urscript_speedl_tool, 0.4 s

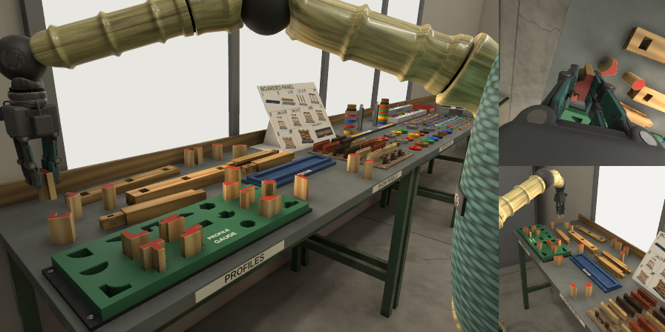R -429 231 672, -1 100 1, 59 -1 81, 22. Base. Camera 354, 0 29 96, 100 -1 0

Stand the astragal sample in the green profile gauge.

speedl(in_tool([-0.188, 0.183, -0.037, 0.01, -0.02, 0.84]), a=5)
rq_move(224)
set_base([0.000, 0.000, 0.002])
